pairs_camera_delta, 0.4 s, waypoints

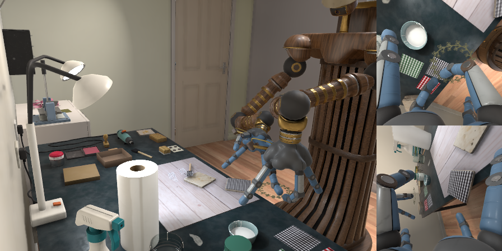R 251 152 1156, -40 65 -65, 63 71 31, 158, tips 0 -91 179, 146 0 158, 0 86 179, -146 0 157. L 283 215 849, -2 96 29, -28 -28 92, 13, tips 0 15 163, 131 0 170, 0 -17 163, -130 0 170. Camera 568, 2 -96 -28

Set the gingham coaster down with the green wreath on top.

R: position x=+31 y=+20 z=+29 rotation rx=-1.5 ry=+3.1 rz=+15.5 grip=-28 thumb thumb_x=+0 thumb_y=+12 thumb_z=+0 index index_x=-1 index_y=+0 index_z=+0 middle middle_x=+0 middle_y=-18 middle_z=+0 ring ring_x=+0 ring_y=+0 ring_z=+0 | L: position x=+0 y=+0 z=+0 rotation rx=-0.1 ry=+0.0 rz=+0.0 grip=-13 thumb thumb_x=+0 thumb_y=-3 thumb_z=-2 index index_x=+1 index_y=+0 index_z=+0 middle middle_x=+0 middle_y=+5 middle_z=-3 ring ring_x=-2 ring_y=+0 ring_z=-1
